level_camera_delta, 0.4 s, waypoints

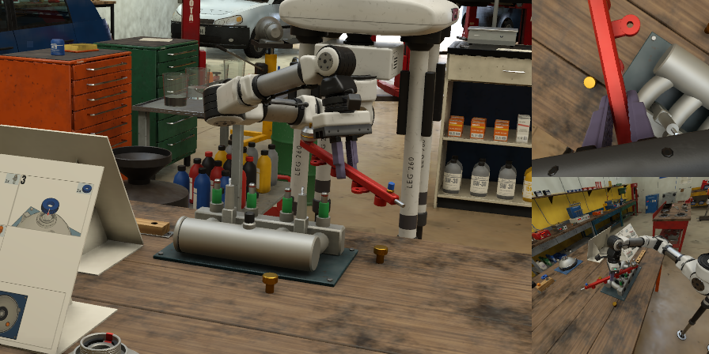R 177 383 1579, 14 95 -27, -89 0 -46, 18. Base. Camera 575, 1 24 97, 100 -4 0

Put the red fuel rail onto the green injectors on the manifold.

R415499545499451495482
